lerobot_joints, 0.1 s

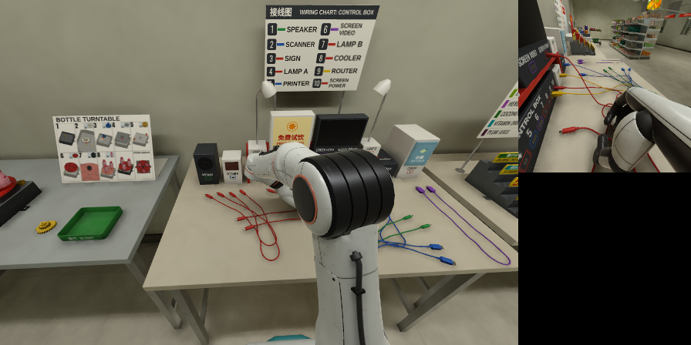R joints -14 21 104 -74 87 141, 625 -64 28, 43 -26 -87, -50 -87 1, 11, tips 24 44 155, 25 90 157, 9 61 105, -14 57 94, -31 56 84. Torso joints 341. Base. Head -3 37. Camera 28 152 622, 80 -4 -60, -5 -100 0
{"j1.pos": -13.9, "j2.pos": 20.8, "j3.pos": 104.4, "j4.pos": -73.6, "j5.pos": 87.2, "j6.pos": 141.1, "grip.pos": 8, "thumb_x.pos": 24.4, "thumb_y.pos": 43.7, "thumb_z.pos": 154.7, "index_x.pos": 24.8, "index_y.pos": 89.8, "index_z.pos": 156.8, "middle_x.pos": 8.7, "middle_y.pos": 61.4, "middle_z.pos": 104.9, "ring_x.pos": -14.0, "ring_y.pos": 57.4, "ring_z.pos": 94.2, "little_x.pos": -30.7, "little_y.pos": 55.7, "little_z.pos": 84.3, "t1.pos": 340.8, "forward.pos": 0.0, "left.pos": 0.0, "turn_left.pos": 0.0, "pan.pos": -2.9, "tilt.pos": 36.9}

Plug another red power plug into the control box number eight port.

{"j1.pos": -13.0, "j2.pos": 21.7, "j3.pos": 103.1, "j4.pos": -73.4, "j5.pos": 85.3, "j6.pos": 140.8, "grip.pos": 7, "thumb_x.pos": 24.5, "thumb_y.pos": 43.9, "thumb_z.pos": 154.3, "index_x.pos": 24.7, "index_y.pos": 89.5, "index_z.pos": 156.6, "middle_x.pos": 8.6, "middle_y.pos": 61.7, "middle_z.pos": 105.3, "ring_x.pos": -14.1, "ring_y.pos": 57.4, "ring_z.pos": 93.6, "little_x.pos": -30.1, "little_y.pos": 55.7, "little_z.pos": 84.2, "t1.pos": 340.8, "forward.pos": 0.1, "left.pos": 0.0, "turn_left.pos": 0.0, "pan.pos": -2.9, "tilt.pos": 36.9}
